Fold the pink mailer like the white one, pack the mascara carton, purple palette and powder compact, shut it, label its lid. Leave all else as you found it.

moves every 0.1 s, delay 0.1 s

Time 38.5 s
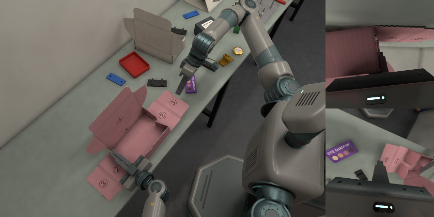C560 R520737413467592477451463422000e601688490 L449742341428526564439520423002e490711214

R487520484
R482502476499501501500 L499503501496499504500
R482488475499500501500 L501503503491499508500
R483480477498500502500 L503503505489499510500
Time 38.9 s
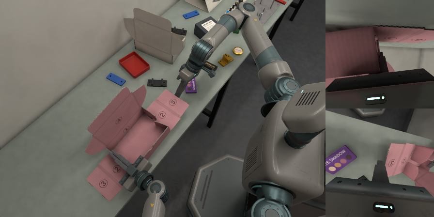C560 R516744409465591476446460426000e593689489 L448742341427527563439516423002e489710216

R482477475498499502500 L504503506491500508500
R482477475497499503500e476486491 L502503504495500505500
R482477475495499504517e481488492 L501503503497501503500
R482481475493499505500e485495494
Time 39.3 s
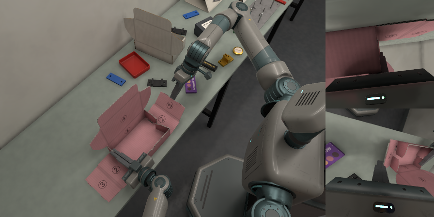C560 R510736401463589473447456427000e585685486 L450742343424527559439501421002e487710220

R480486474491499506536
R478494472492499506500 L500503501500500501500
R478501472493499505520
R479506471
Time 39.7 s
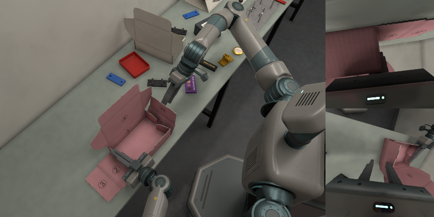C560 R502732392458584465451446431060e578686484 L450742343424527560438501422002e486710220

R480508472499500501504
R481511472502500499500
R483514473506500497500
R486519477514501491500e446482463
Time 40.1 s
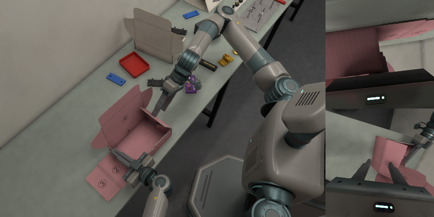C560 R495735382458583464451445432068e565687477 L450742343425527560438501422002e486710220

R490523484522502485490
R494528491529503479500
R499530498532503477489
R502528502526502481500
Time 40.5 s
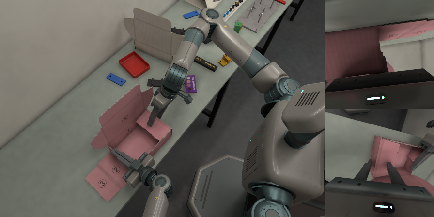C560 R491744377474596488442475423049e543678458 L450742343425526560438500422002e486710221

R504524504517502488493
R504520505509501494500
R503516504504500498493
R503509504
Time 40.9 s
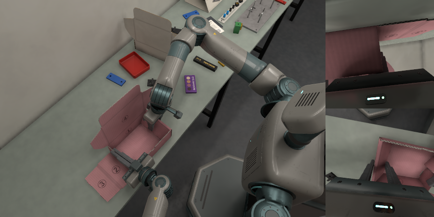C560 R492752378489599509438500421035e535677448 L450742343424526560438500422002e486710220

R503505503500500500492
R503500504
R504500504500500500490
R504500505
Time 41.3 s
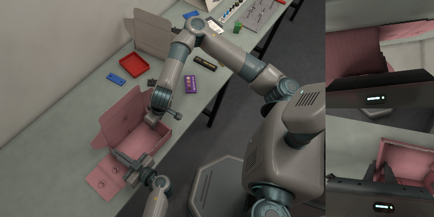C560 R492753378489599508438500421027e536678450 L450742343424526560438500421002e486710220

R505500506501499500490
R505500506501499499490
R505501506502499499491
R504501505502499499492
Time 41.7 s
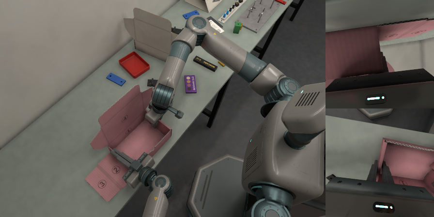C560 R494753380489599508438499422011e537678451 L450742343424526560438500421002e486710220

hold
hold
R502501502500498500496
hold
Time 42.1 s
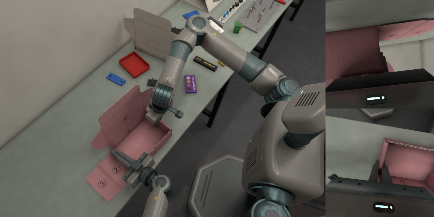C560 R494753380490599509437500422009e537678451 L450742343424526560438500422002e486710220

R502501502500498501500
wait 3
R502504502
R502507502
R502510502
R502513502
R502515502
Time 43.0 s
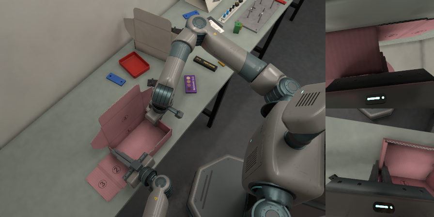C560 R494753380490599509437500423009e537678451 L450742343424526560438500422002e486710221

R502517502
hold
hold
hold
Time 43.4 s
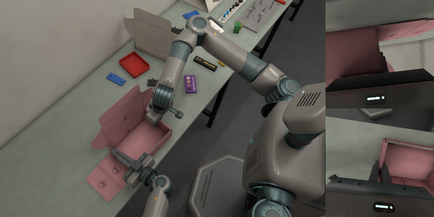C560 R494753381489599509437500423009e537678451 L450742343424526560438500422002e486710221

R502509502e500502500 L498501501500500501516
R502503502 L498497501
R502501502 L498486500
L497474498499500499500
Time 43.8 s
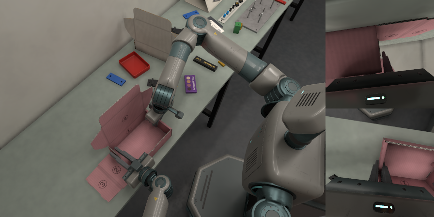C560 R494753381489599509438500422009e537677451 L450741343425526560438500422018e486710220

R502501501 L493473490496501492500e505462487
L489480480493503484500
L486486472491504479496
L487490470491505477500
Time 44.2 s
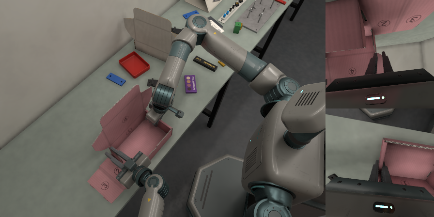C560 R494753381489599509438500421009e537677451 L446734337431541560436504423014e490695213

L488493472491505477500e519453481
L489495473491505478500e516456488
L489496473491504478496
R502501501499499501500 L489497472491504478500e507478497
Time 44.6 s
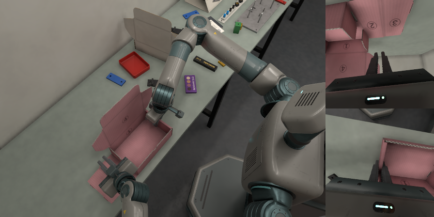C560 R494753381489599509438500421009e538677451 L441732327449564557434513426010e497680206

R502501501498499502500 L489499471491504477500e501494500
R502501501497500502500 L491500471491505477500e494506506
R502501501495500504500 L490502468490506475500e488508513
R502501501492500506500 L489505463488507471500e482505522
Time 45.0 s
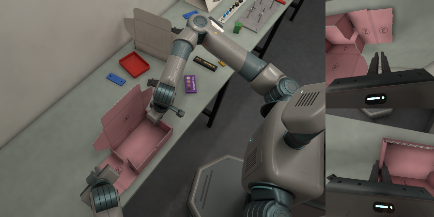C560 R494753381486599506439496421009e539678454 L436732316472581551435524428010e496679207

R502501502490500507500 L488508460487508468491e477501532
R502501502491500507500 L492519466490507470500e475504535
R502501502493500505500 L497531476493506475500
R502501501496500503500 L505533494496504484500
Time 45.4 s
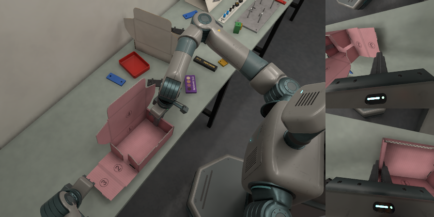C560 R494753381478598496440483422009e545681461 L433738304508591541440538429000e489681217

R501501501499500501500 L513525511498502492500
R501501500503500497500 L519507521
R501501500507500494500 L520492524501500499500
R500501499510500492500 L519482524
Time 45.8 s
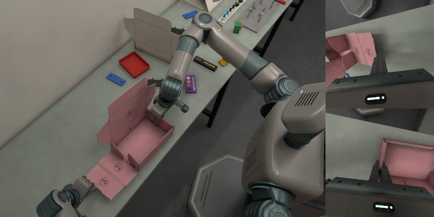C560 R495753382481598499439488422009e543680459 L437743308515590540442541430000e487683220

R498501496508500494500 L520479526
R498501497505500496500 L520477526503501498500e497490509
R500501498502500498500 L520476526505501496515e497493508
R500501499 L521480527507501494500e497497507
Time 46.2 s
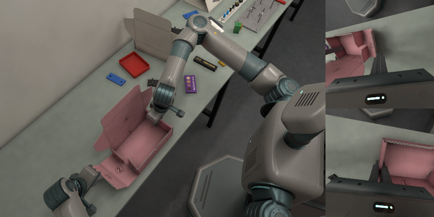C560 R494753381489599509438500421009e538677452 L444735316518589543442544431007e486680222

L521485528508501493536
L522494528508501493500
L522500529507501494522
L523506529
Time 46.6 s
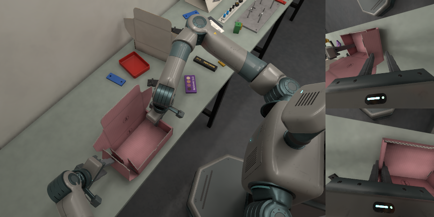C560 R494753381489599509439500421009e538677451 L451732326525583550446555437064e485681224

L523508528501500499505
L523512527498500502500e495498511
L522515525495499504500e495491514
L519519520487499511497
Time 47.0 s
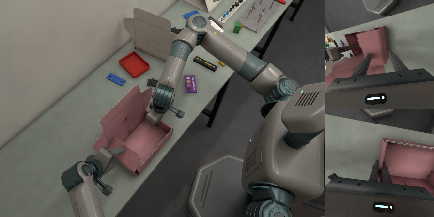C560 R494753381489599509439500421009e537677451 L459736336525583550446554436069e484681228

L514523515479498517490
L508528508472498523500
L502530503470498524489
L498527499475498520500
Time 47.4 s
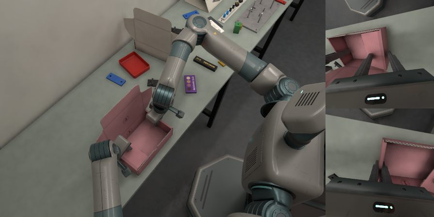C560 R494753381489599509439500421009e537677451 L462745339502597524439520424049e481669241

L498525498484499513493e495485537
L497520496492499507500e496497521
L499517497497500503490
L499509497499500501493
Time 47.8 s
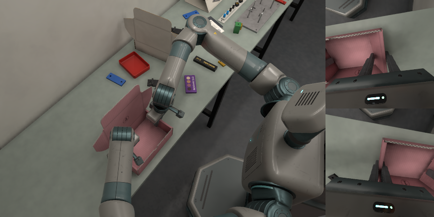C560 R494753381489599509439500421009e537677451 L461752338489599509438500421033e480665251

L501505499500500500491
L499501498500500499490
L499500498500500499490
L498500497
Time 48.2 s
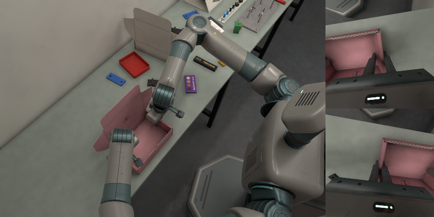C560 R494753381489599509438500421009e537677451 L460753338489599509439500421026e480666250

L497500495500500500490
L497500495499501501490
L497501495499501501490
L498501496499500501491
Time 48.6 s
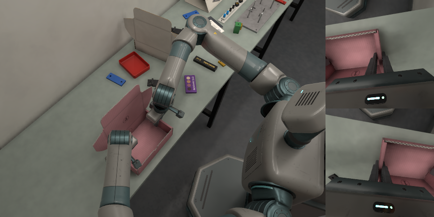C560 R494753381489599509438500421009e538677451 L459753336490599509438501421014e480666248

L499501497499500500493
hold
L501501500500500500497
L501501500500500500497
hold
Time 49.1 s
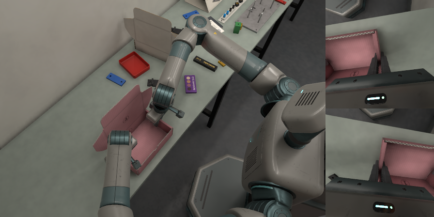C560 R494753381489599509438500421009e537677451 L459753336489599509438500421009e480666248

hold
L501504500
L501508500
L501511499
L501514499
L501516499
L501517499
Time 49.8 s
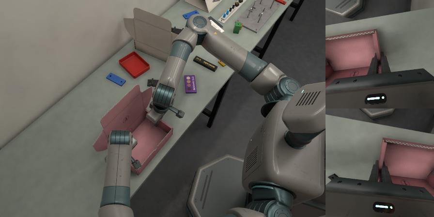C560 R494753381489599509438500421009e537677451 L459753336489599508438500421009e480666249

L501517499
hold
hold
R500500499500500499511 L501508499500500499511
R500499499500500499521 L501501499500500499521
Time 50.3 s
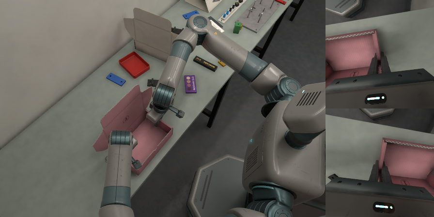C560 R494753381489599509438500421009e537677451 L459753336488599509438499421009e480667249

R500496499 L501497499
R501491500 L501487500e502493500
L503488500
L502494500
